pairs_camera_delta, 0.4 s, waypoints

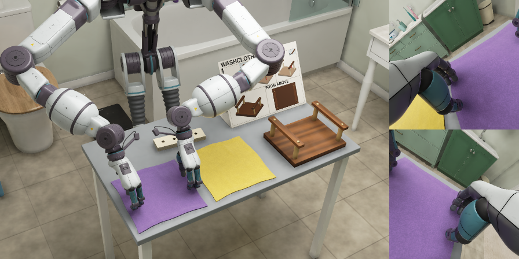R -232 254 1850, -2 76 65, 47 58 -67, 50, tips 21 23 153, 34 93 155, 9 93 154. L -27 192 1934, -2 76 65, -49 -58 66, 50, tips 21 -23 153, 34 -93 155, 9 -93 154. Base. Camera 2221, 2 -77 -64

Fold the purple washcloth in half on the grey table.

R: position x=-2 y=+15 z=+15 rotation rx=+0.5 ry=+0.4 rz=+0.3 grip=-1 thumb thumb_x=+0 thumb_y=+0 thumb_z=+0 index index_x=+0 index_y=+0 index_z=+0 middle middle_x=+0 middle_y=-1 middle_z=+0 | L: position x=-1 y=+16 z=+13 grip=+1 thumb thumb_x=+0 thumb_y=+0 thumb_z=+0 middle middle_x=+0 middle_y=+0 middle_z=+0 | base forward=+0 left=+0 turn_left=+0.0
